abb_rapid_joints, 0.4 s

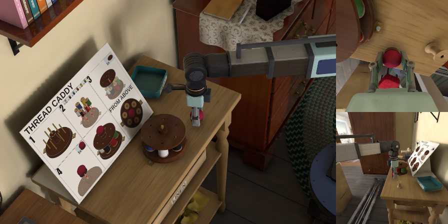R joints 54 90 94 94 0 -91 -165, 431 -525 795, 0 0 -100, -93 -36 0, 43. Torso joints 527. Camera 1448 109 2207, -53 -39 -75, -53 85 -7
MoveAbsJ [54.0,90.5,94.4,94.4,-0.1,-90.6,-164.9], vmax, fine, tool0;
g_MoveTo 42.8;
Set_torso [527.5];

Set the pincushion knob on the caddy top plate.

MoveAbsJ [51.9,96.4,115.7,115.7,-0.1,-96.4,-165.1], vmax, fine, tool0;
g_MoveTo 33.1;
